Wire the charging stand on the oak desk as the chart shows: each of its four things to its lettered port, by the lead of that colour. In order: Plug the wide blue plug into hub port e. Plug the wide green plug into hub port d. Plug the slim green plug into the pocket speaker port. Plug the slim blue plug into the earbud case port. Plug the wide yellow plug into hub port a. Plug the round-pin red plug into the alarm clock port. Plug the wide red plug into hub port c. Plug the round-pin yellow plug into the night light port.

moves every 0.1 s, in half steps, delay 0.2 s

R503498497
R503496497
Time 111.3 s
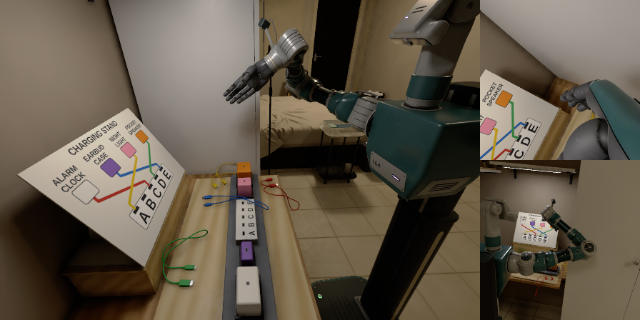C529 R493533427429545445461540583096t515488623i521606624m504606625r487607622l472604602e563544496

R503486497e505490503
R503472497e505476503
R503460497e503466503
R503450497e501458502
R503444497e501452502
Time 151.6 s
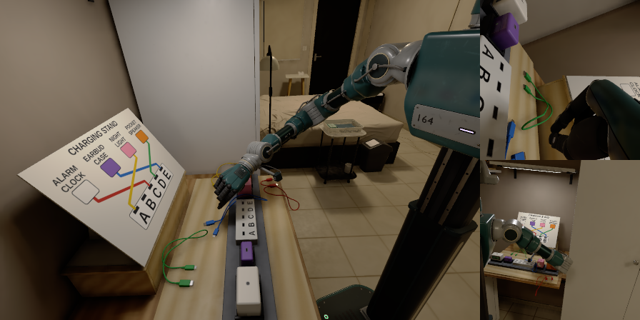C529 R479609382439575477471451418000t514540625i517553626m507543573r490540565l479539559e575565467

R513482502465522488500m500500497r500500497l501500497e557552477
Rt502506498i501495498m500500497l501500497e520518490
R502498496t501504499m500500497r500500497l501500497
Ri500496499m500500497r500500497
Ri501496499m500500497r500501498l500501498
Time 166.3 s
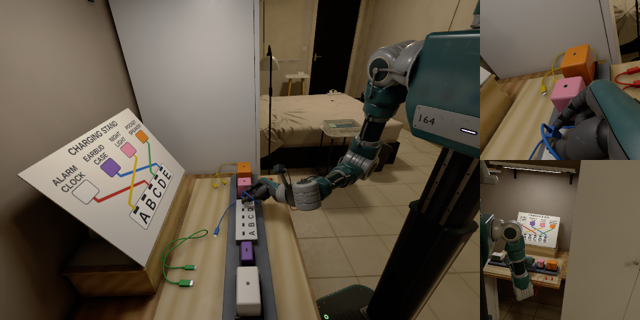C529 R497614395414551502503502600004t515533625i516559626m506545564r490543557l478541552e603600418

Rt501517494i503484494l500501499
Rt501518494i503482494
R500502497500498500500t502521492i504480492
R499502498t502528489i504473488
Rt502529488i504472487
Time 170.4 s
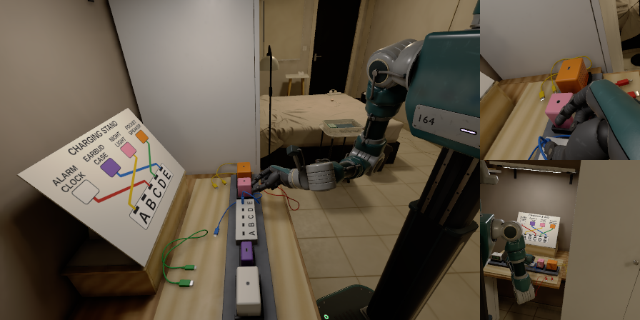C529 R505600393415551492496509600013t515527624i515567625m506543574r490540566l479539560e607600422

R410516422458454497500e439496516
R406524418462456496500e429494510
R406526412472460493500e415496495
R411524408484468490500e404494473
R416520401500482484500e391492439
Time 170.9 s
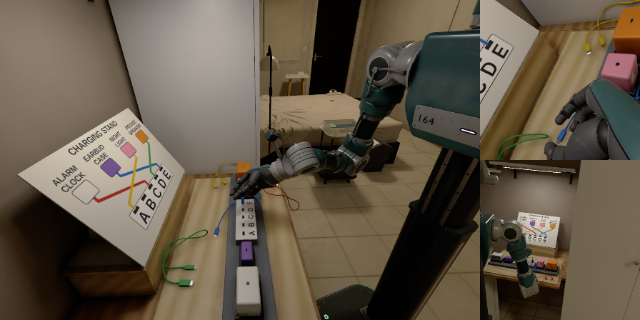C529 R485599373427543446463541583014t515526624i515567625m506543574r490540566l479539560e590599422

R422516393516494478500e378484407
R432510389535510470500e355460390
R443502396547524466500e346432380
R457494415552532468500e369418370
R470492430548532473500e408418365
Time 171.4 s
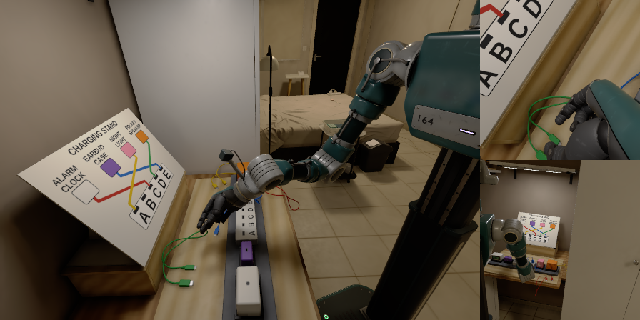C529 R465604348440561448466539586014t515526624i515567625m506543574r490540566l479539560e558591400

R484492445541528477500e432418381
R490494455532524479500e442414404
R491496468525520483500e454418426
R493496477519516488500e464426438
R495498483513512491500e478440450
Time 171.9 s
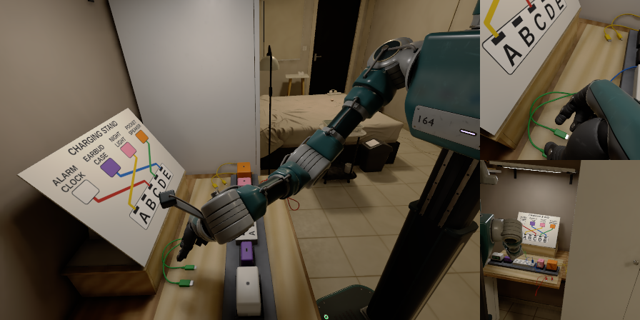C529 R459604334448585490495509599014t515526624i515567625m506543574r490540566l479539560e539571372

R499498487509508495500e486452459
R502498493505504496500
hold
hold
hold
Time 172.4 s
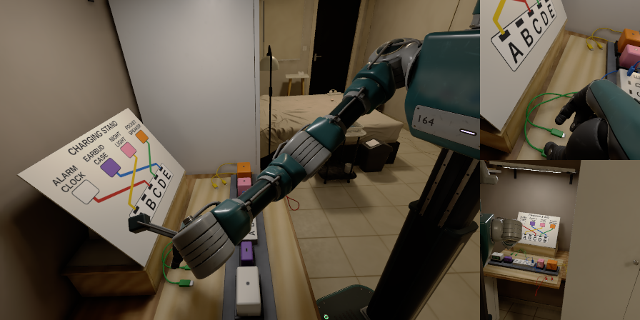C529 R457604331453588502504500600014t515526624i515567625m506543574r490540566l479539560e536561365

hold
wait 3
R503504500
R503516500e500514497
R504534499e500532497
R504548499e500544497
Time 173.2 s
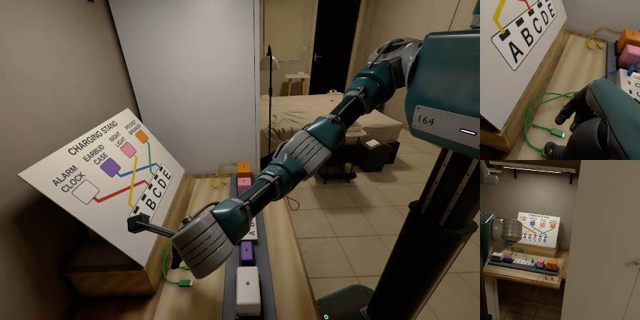C529 R457605331453588502504500600014t515526624i515567625m506543574r490540566l479539560e536562365

R503554500e500544494
R503550500e500542494
R504544499e499540496
R503536500e499540498
R503524500e497534500
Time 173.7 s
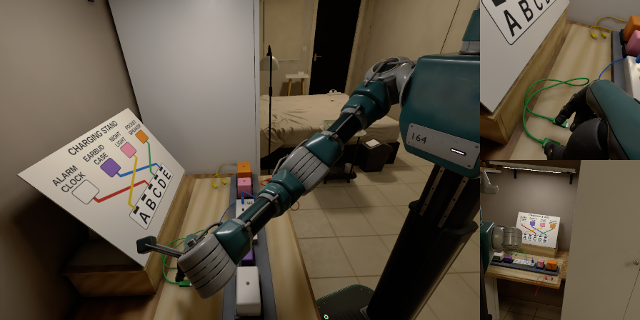C529 R457618331453588502504500600014t515526624i515567625m506543574r490540566l479539560e536574365

hold
hold
hold
hold
hold
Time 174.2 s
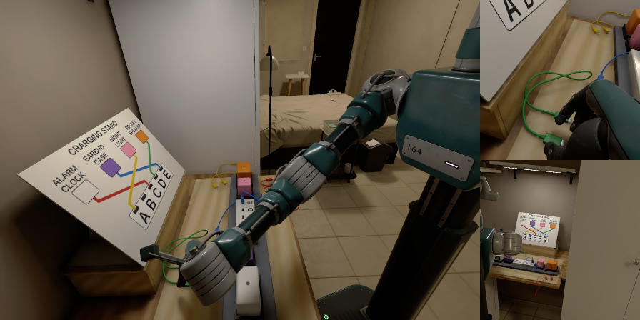C529 R457621331453588502504500600014t515526624i515567625m506543574r490540566l479539560e536579365

R501508502t500502500i500499500
R500516506501500502500t501507499i501495499m500500499r500500499l500500499
R498520507t500502500i500499500m499500500r500501500e494494500
R500520506t500499500l501500500e493490501
R498522504m500500501r500500501e495488497
R503526503e495492491
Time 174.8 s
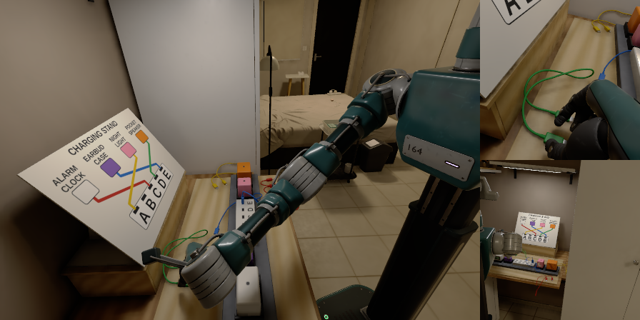C529 R456625332453588502504500600009t515530624i516565625m506543574r490540565l478539559e535578365

R504522502e495492494
R503512500e496492493
R503504500500500500500e498492494
hold
hold
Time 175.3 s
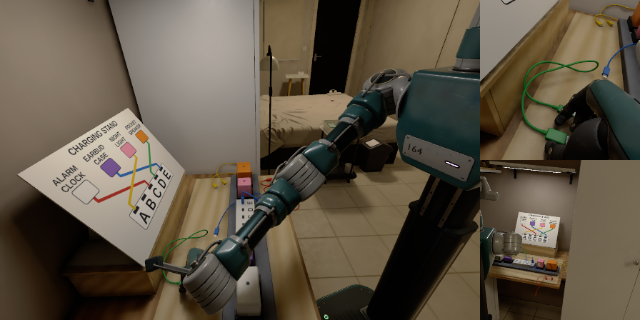C529 R456630333453588502504500600011t515528624i516566625m506543575r490540566l479539560e535577365

R503504500
R503506500
Rt499499501
hold
hold
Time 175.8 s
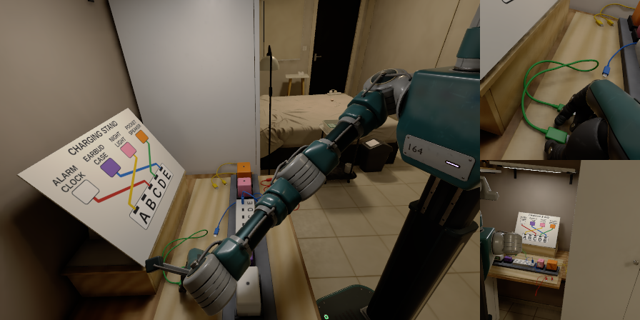C529 R456630333453588502504500600010t516529624i516566625m506543575r490540566l479539560e535577365

Rt499504500i500496500
Rt499505500
Ri500496500
Rt499505500i500495500
Rt499506499
Rt499507500i500499500
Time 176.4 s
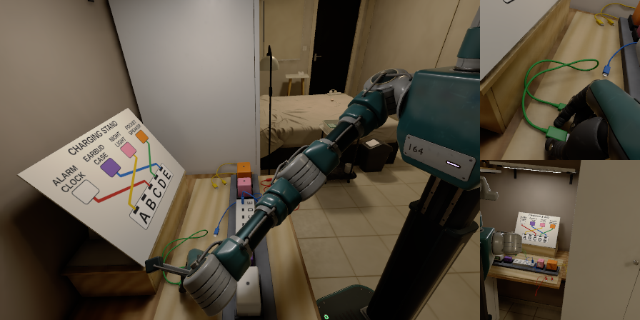C529 R456630332453588502504500600006t516532625i516561626m506543575r490540566l479539560e535577365

Rt500506498i501496498m500500499
Rt500511496i501491497m500500497r500500497l500500498
Rt501514495i502487496l500500497
Ri502489497m500500497r500500497
Rm500500497r500500497l501500497
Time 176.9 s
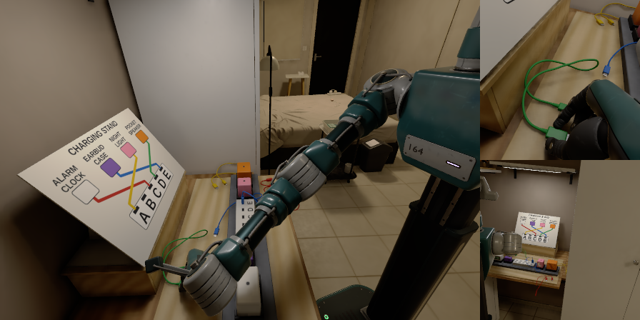C529 R456630332453588501504500600004t516532625i516559625m506543572r490540564l479539558e535577365

Rm500500497r500500497
Rm500500497r500500497l501501498
Rm500500497r500500497l500500498
hold
Rt501513496i501492497m500500497r500501497l500500498
R502504506t500512497i500494498m500500497e494492500
R504502507502494493500t500511497m500500497l500501499e486492515
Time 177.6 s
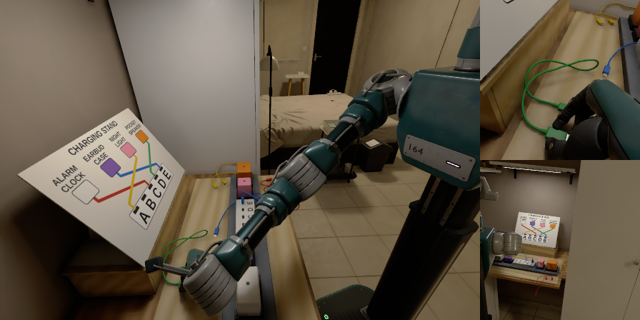C529 R456630332453588501504500600004t516532625i516558625m506544567r491540559l479539553e535577365

R505500512501482483500t500510497i501494498m500501498r499501499l500501499e479498534
R510498515502470472500i501495498e477500547
R515498514505462463500t499509497r499502500l500501500e479496543
R518498511508458458500l500501500
R519498507513454454500t498507498m500500501
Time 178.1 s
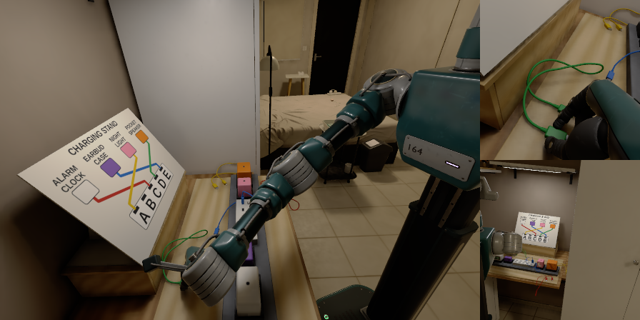C529 R458630334465594497489500599004t517534624i516560625m507545563r490541557l479540552e530576374

R521498506517450450500t498504499i501495499m500500502r500500501l500500501
R522498504523446448500m500499503r500499502
R524500506529446448500i500495499l501499502
R527502503534444451500m500500502r500499502
R531504502538446453500e505468448
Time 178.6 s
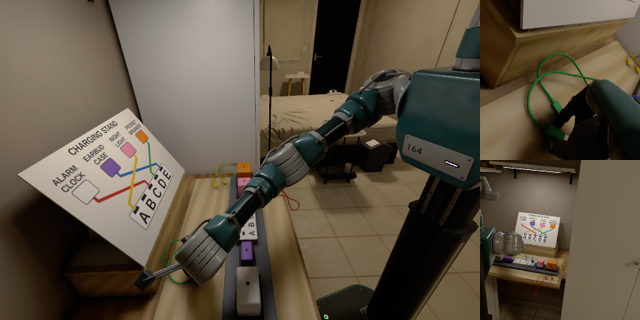C529 R463630336507600506449499586004t515534624i516561625m507544566r490542558l478541553e528572374

R534504502542448457500e511468443
R532506503543452464500e519480443
R531506502541456471500
R524506503531468481500
R515506502516484491500
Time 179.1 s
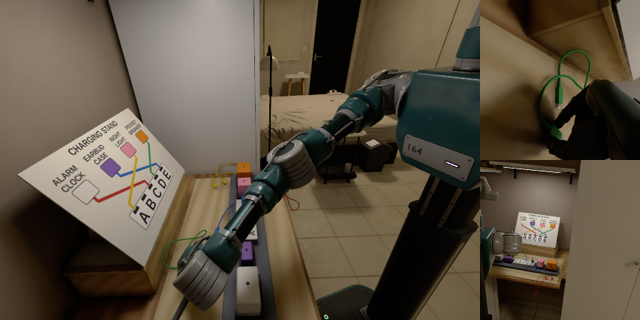C529 R471630338530582548416499554004t515534624i515561626m507544567r490541560l479540554e531567362

R507506502
Rt502505499i501494498
Rt502506499i501493498
Rm500500499r500501499
Rl500501499
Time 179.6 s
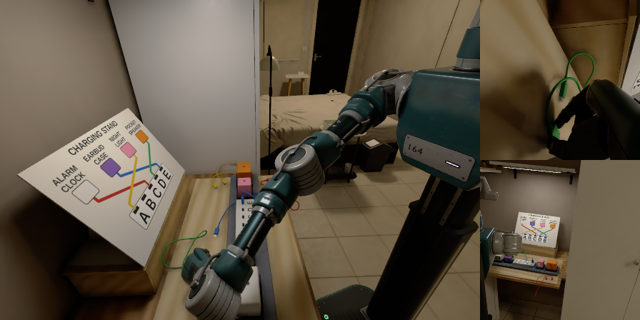C529 R473630339529574560411499545004t515534624i515561625m507544567r490541560l479540554e533567359

Rt502510497i502488496
Rt503515495i503484494m500500498r500500498l500501499
R505502503i503483494r500501498l500501498
R505496503t503515495i503484495m500501498r500501498
R505492503m500501498r500501498
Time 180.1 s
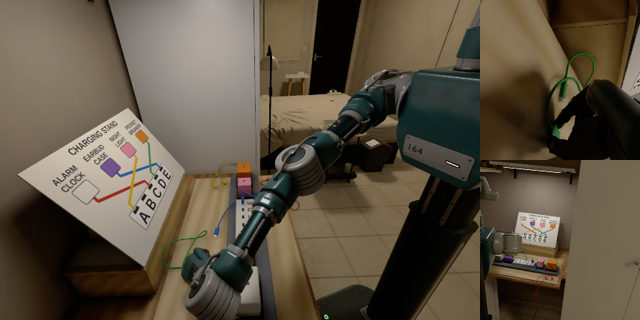C529 R473630339529574560411499545003t515535624i516560625m507544565r490542558l478541552e533567359

Rt502512496i502486495
Rt501508498i501491497
Rt500506498i500492497
Ri501493498m500499501
R504494499t501507498i501493498r500499501
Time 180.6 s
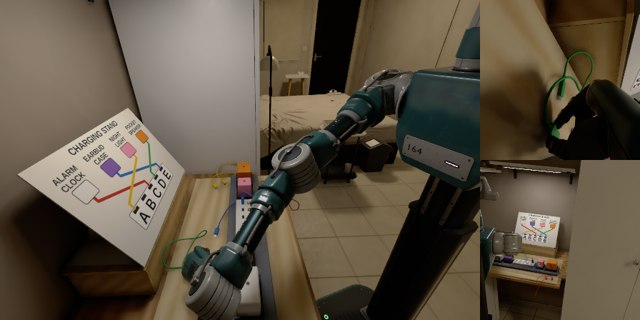C529 R473630339530574560411500545004t516534624i516560625m507545563r490543556l478542551e531568361

R506480500t501508498e503482492
R504462502e505462490
R504448502500500500500e503448492
R506444500e500448497
R503442500e499448498
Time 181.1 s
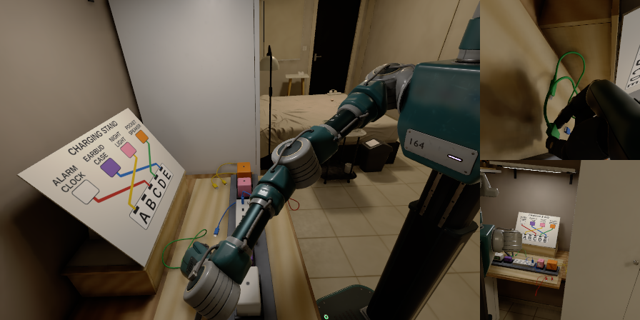C529 R473623339530574560411500545004t516534624i516560625m507544564r490542557l478542551e531561362

R503446500e500452497
R504460502e506456489
R504478502e509470486
hold
hold
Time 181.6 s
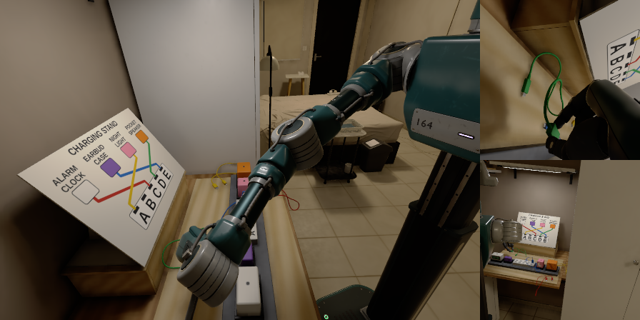C529 R473612339530574560411500545004t516534624i516560625m507544564r490542557l478542551e531550361

hold
hold
hold
hold
Re509510492
Re515518492
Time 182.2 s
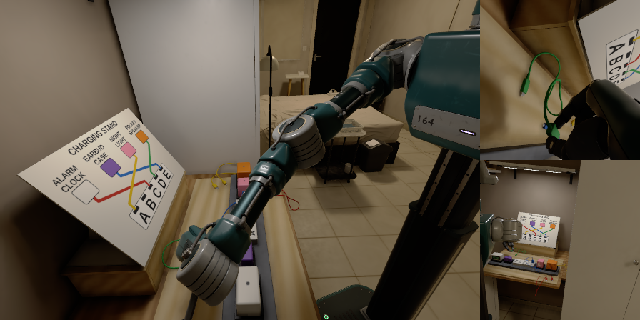C529 R473612339530574560411500545004t516534624i516560625m507544564r490542557l478542551e531550361

Ri501492498l501499501
Rt501507498e513516491
Re516518488
hold
Rt501508498l500501500e515510487
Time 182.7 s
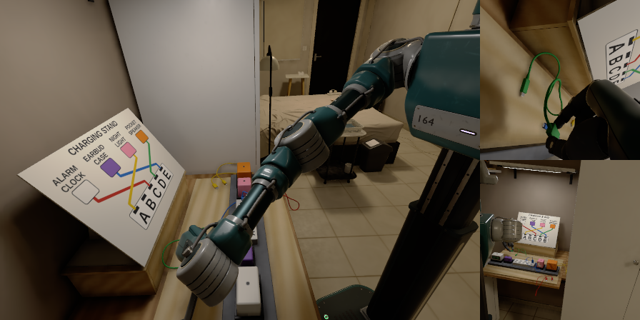C529 R473612339530575559411500545004t516534624i516560626m507544564r490542557l479541552e534555361

Rt501507498e518512484
Re518512484
hold
hold
R504498502
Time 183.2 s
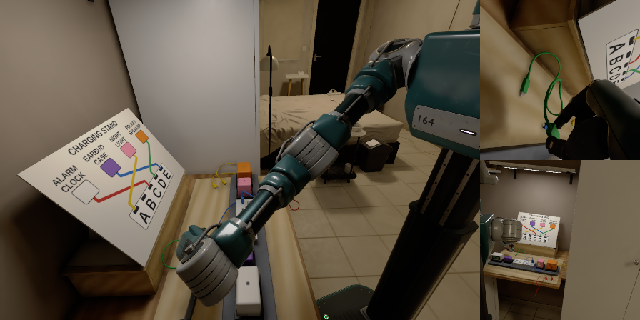C529 R473612339530575560411500545004t516534624i516560626m507544564r490542557l478542552e538558359

hold
hold
R494498500494496505500
R485498498487492509500
R470498500476486515500e484524557
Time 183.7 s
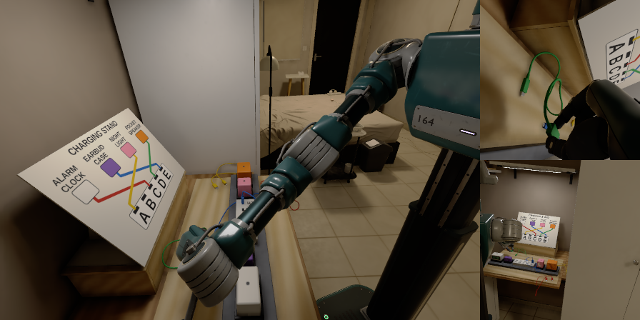C529 R473612339530575560411500545004t516534624i516560626m507544564r490542557l478542552e538559360

R460496500468484521500e474522579
R453494507453484525500t500508498e472530599
R451492511443488529500t501509497i502490496r500501499e486538608
R460490522437500531500t501511497i502488496m500501499l500500499e503544609
R478490530437514534500t501513496i502487495
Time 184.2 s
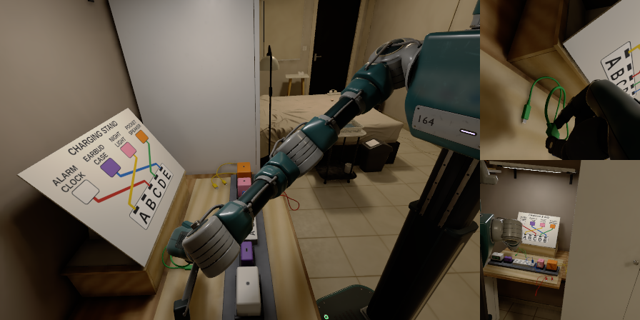C529 R463612338509592538406495534004t516534624i516560626m507544564r490542557l478542552e533567381

R503492540443528535500t501515496i502486495
R525494547450538534500t501516495i502485494e558566572
R546494553458546534500e570566558
R563496556464554535500e575562549
R579498556471558536500t502516495e577554539
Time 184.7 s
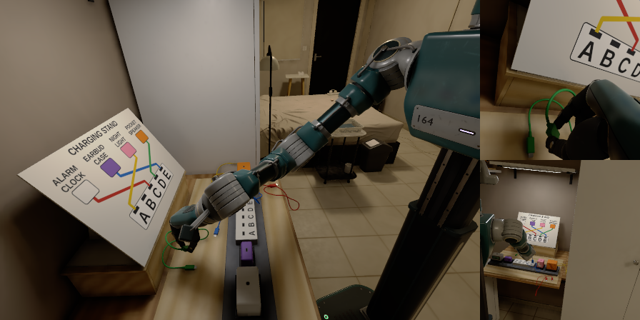C529 R460610346481598491417489555003t516534625i516559625m507545563r490543556l478542551e544582403

R587500557478558538500
R594500556483558541500
R598500557487558543500
R601500560490556543500e599540503
R595502566493552541500e599534503
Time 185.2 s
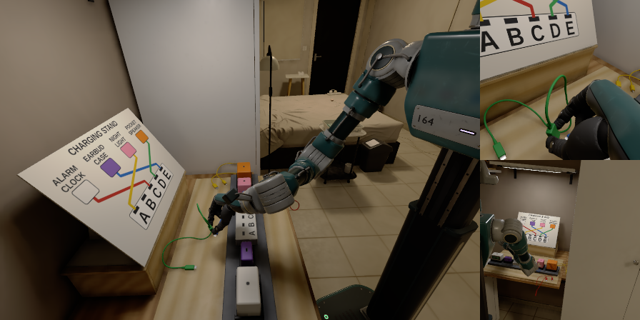C529 R479609361444582488458485589003t516534625i516559625m507545563r490543556l478542551e566595410

R576506571498540534500e594526507
R552510571500528524500e578514519
R527514567501514513500e562508522
R511516557501506504500t501513496i502487496e547504520
R503510534t500509497i501492498r500500499e529502512
